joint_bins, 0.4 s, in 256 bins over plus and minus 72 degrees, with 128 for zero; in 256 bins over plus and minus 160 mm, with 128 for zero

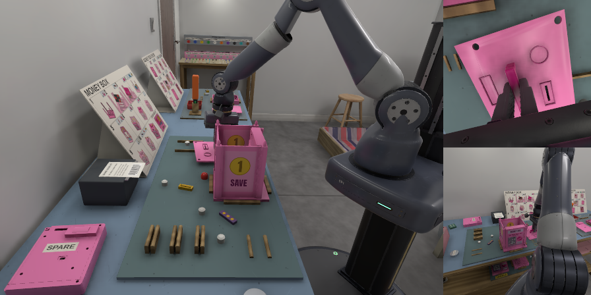R joints 57 51 83 4 44 -127, 340 -410 39, 6 -1 -100, 92 -39 6, 11. Torso joints 506. Base. Camera 797 305 443, -49 -75 -44, -84 53 4

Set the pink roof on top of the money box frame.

128 115 126 127 143 129 1 128 128 128 128
